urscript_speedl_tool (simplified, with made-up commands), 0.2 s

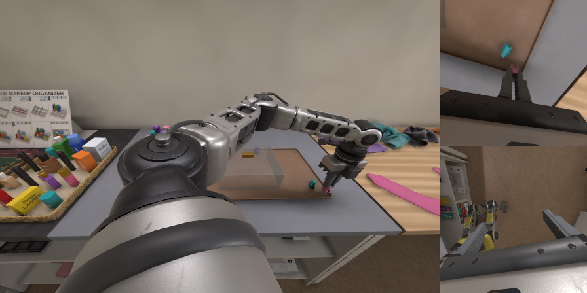R 361 48 -401, 0 100 0, 32 0 -95, 110. L 385 411 344, 0 100 0, 99 0 12, 7. Base. Head 71 36. Camera 1271, 0 58 81, 100 0 0

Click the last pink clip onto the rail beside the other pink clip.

right: speedl(in_tool([0.000, 0.000, 0.000, 0.00, 0.00, 0.00]), a=5)
right: rq_move(0)
left: speedl(in_tool([0.033, -0.072, -0.195, -0.01, 0.00, 0.50]), a=5)
left: rq_move(255)
set_base([0.000, 0.000, 0.00])
set_head([0.00, 0.00])
